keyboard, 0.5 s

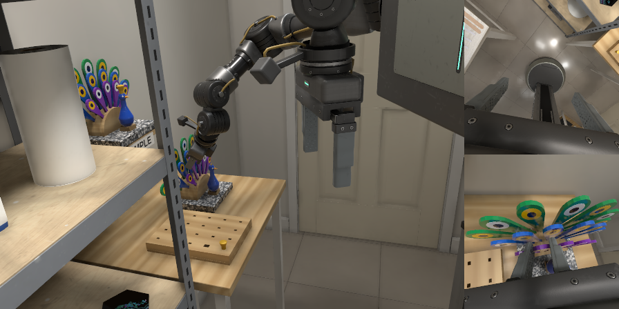R -171 501 1187, -44 76 48, 32 -36 88, 27. L 109 223 505, 0 100 0, -14 0 99, 110. Base. Camera 663, -3 38 92, 100 8 0

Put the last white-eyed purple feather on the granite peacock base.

R> d1 f11 w4 x27
